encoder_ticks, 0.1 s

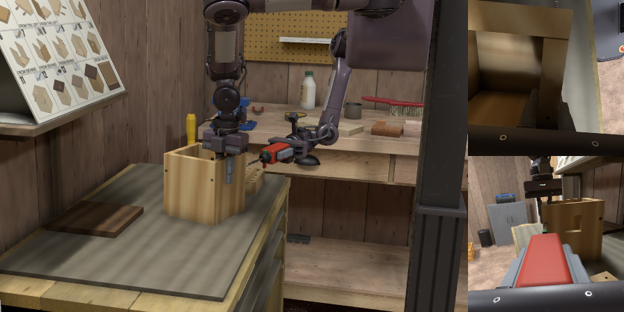R joints 31 53 -113 70 61 55 -111, 345 -175 131, 29 96 1, 96 -29 0, 42. L joints 87 18 -125 94 -55 -6 59, 419 75 123, 0 1 -100, -96 29 0, 16. Torso joints 919. Base. Camera 19 1569 595, 24 -94 -26, -97 -25 2
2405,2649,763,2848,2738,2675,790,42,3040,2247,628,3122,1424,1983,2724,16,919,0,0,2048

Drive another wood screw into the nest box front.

2421,2646,750,2867,2726,2660,778,32,3052,2228,621,3123,1424,1998,2744,0,917,0,0,2048
